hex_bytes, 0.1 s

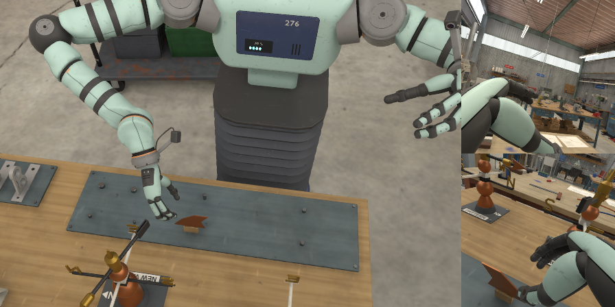R -136 882 528, 47 88 -8, -18 0 -98, 36, tips 12 15 104, 20 64 105, 6 64 106. L 236 433 407, -93 29 -21, -7 42 90, 81, tips 13 10 103, 18 -89 104, 3 -89 105. Base. Camera 997, 0 79 61, 100 0 0

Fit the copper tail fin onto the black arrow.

8037FC8308048037EE8D0800800800800800800800800800800800800800800800000800800800800800800800800800800800800
